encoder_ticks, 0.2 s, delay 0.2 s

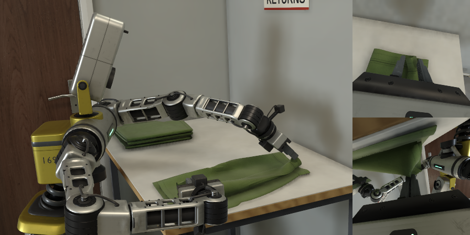R joints 55 76 -62 93 -12 88 -95, 360 -246 905, -25 97 -7, -97 -25 0, 2. L joints 101 -16 -114 30 -105 72 69, 686 9 880, 64 32 -70, 35 -93 -10, 32. Torso joints 237. Base. Camera 374 -1409 1389, -3 97 -25, 100 2 -7
2679,2909,1347,3108,1908,3051,969,2,3196,1868,748,2384,853,2871,2830,32,237,0,0,2048

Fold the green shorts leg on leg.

2679,2910,1347,3109,1909,3050,969,0,3204,1868,753,2383,856,2877,2824,58,237,0,0,2048
